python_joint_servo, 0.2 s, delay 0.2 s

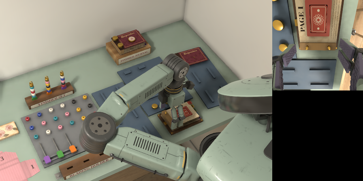R joints -34 103 83 129 75 87 16, 533 -195 49, 0 0 -100, -93 37 0, 90. Torso joints 618. Base. Camera -27 692 1328, 42 -52 -74, -76 -64 2
arm.servo_j([-0.593, 1.803, 1.442, 2.256, 1.311, 1.524, 0.281])
arm.gripper.move(0.090)
torso.move(0.618)
base.move(0.000, 0.000, 0.000)

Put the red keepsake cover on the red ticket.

arm.servo_j([-0.410, 1.832, 1.454, 2.053, 1.288, 1.551, 0.314])
arm.gripper.move(0.095)
